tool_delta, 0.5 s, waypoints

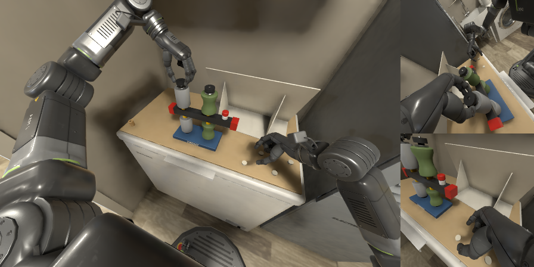R 196 400 267, -50 86 8, 15 0 99, 32, tips 16 15 124, 15 79 125, 6 43 74, -10 40 66, -22 39 59. L -76 217 462, -1 100 0, -95 -1 32, 34, tips 15 -23 124, 25 -72 126, 7 -71 126, -10 -42 56, -22 -41 51. Base. Head 23 44. Camera 1359, -2 73 68, 100 2 0

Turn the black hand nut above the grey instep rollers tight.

R500499500500500500501t501500500i500500500m500500499r500500500l500500500 L503499499500501372505t500502500i499498500m500497500r500500503l500501502 B500500500
